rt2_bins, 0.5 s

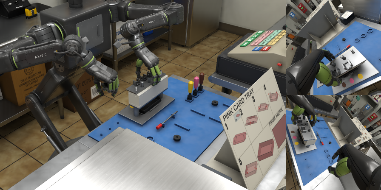R 429 -251 220, 0 1 -100, 82 57 0, 15, tips 15 26 124, 15 68 125, 6 44 74, -10 40 66, -22 39 60. L 419 4 158, -1 1 -100, -100 1 1, 71, tips 15 -3 124, 24 -89 125, 6 -89 125, -10 -42 59, -22 -40 54. Base. Camera 1179 -1021 908, -51 67 -55, 79 61 0

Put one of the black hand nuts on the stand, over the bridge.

0 128 128 128 128 128 128 216 128 128 128 128 128 128 128 128 128 128 128 128 128 128 128 129 129 155 128 128 128 133 128 119 128 128 136 128 128 137 128 128 129 132 128 129 132 128 128 128
